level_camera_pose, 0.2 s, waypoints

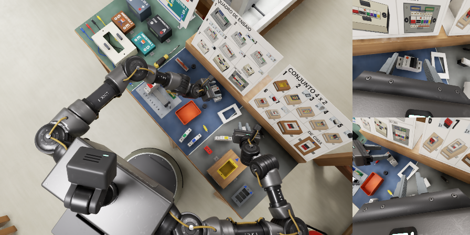R 318 1122 203, 11 71 70, 99 0 -15, 24. L 210 1219 417, 69 67 27, 37 0 -93, 66. Base. Camera 2184, 0 98 21, 100 0 0
R579781301511571570599500485024 L553805354569567527537500407066 B500500500

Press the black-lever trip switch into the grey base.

L553806354
